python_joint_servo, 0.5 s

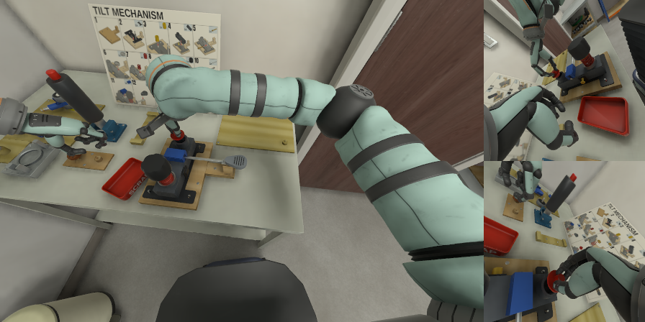R joints 101 23 -65 92 82 -91 85, 533 130 105, 0 1 -100, 84 54 0, 8, tips 13 30 104, 20 51 105, 5 51 105. L joints 65 101 -49 110 145 -65 -30, 481 319 111, 0 0 -100, -39 92 0, 10, tips 14 -23 90, 15 -56 91, 5 -36 62. Torso joints 135. Base. Head -6 42. Camera 217 -7 440, 52 -8 -85, -10 -99 3
right.servo_j([1.755, 0.404, -1.142, 1.600, 1.435, -1.589, 1.477])
right.gripper.move(0.008)
right.move_thumb(0.013, 0.030, 0.104)
right.move_index(0.020, 0.051, 0.105)
right.move_middle(0.005, 0.051, 0.105)
left.servo_j([1.126, 1.769, -0.863, 1.928, 2.532, -1.137, -0.531])
left.gripper.move(0.010)
left.move_thumb(0.014, -0.023, 0.090)
left.move_index(0.015, -0.056, 0.091)
left.move_middle(0.005, -0.036, 0.062)
torso.move(0.135)
base.move(0.000, 0.000, 0.000)
head.move(-0.106, 0.733)

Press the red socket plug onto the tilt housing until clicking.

right.servo_j([1.733, 0.407, -1.156, 1.612, 1.414, -1.584, 1.481])
right.gripper.move(0.000)
right.move_thumb(0.014, 0.041, 0.099)
right.move_index(0.018, 0.044, 0.103)
right.move_middle(0.005, 0.046, 0.102)
left.move_thumb(0.015, -0.022, 0.090)
head.move(-0.105, 0.733)
